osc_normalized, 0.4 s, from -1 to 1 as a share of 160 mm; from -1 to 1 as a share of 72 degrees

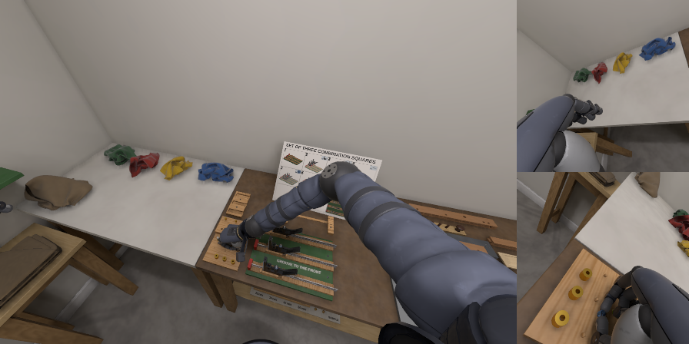R 497 6 2, -1 0 -100, 51 86 0, 0, tips 17 35 106, 19 56 108, 6 43 71, -10 40 63, -21 39 57. L 372 371 478, 0 0 -100, -100 0 0, 96, tips 15 12 123, 21 -106 124, 4 -106 125, -13 -107 122, -28 -104 102. Base. Camera 131 -19 745, 71 -18 -68, -24 -97 0

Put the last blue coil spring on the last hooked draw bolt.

[0.005, -0.245, 0.275, -0.001, -0.001, -0.170, 1.00, 0.000, 0.000, 0.000, 0.000, 0.000, 0.000, 0.000, 0.001, -0.013, 0.001, 0.009, -0.012, 0.000, 0.007, -0.004, 0.000, 0.000, 0.000, 0.000, 0.000, 0.000, -1.00, 0.000, 0.000, 0.000, 0.000, 0.000, 0.000, 0.000, 0.000, 0.000, 0.000, 0.000, 0.000, 0.000, 0.000, 0.000, 0.000, 0.000, 0.000]
